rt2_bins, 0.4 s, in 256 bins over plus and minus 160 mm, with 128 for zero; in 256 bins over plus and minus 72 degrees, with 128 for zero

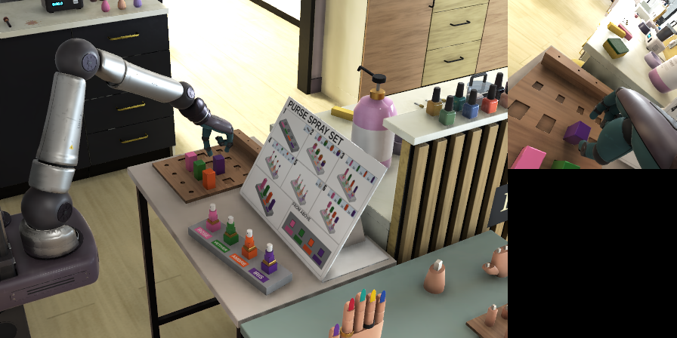R 595 210 87, 0 0 -100, 100 -2 0, 24, tips 15 20 125, 15 74 125, 7 43 74, -10 40 66, -21 39 59. Base. Camera -84 -1344 1033, 39 76 -51, 89 -45 1

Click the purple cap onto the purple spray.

0 128 128 111 128 128 128 193 128 128 128 128 128 128 128 128 128 128 128 128 128 128 128 128 128 128
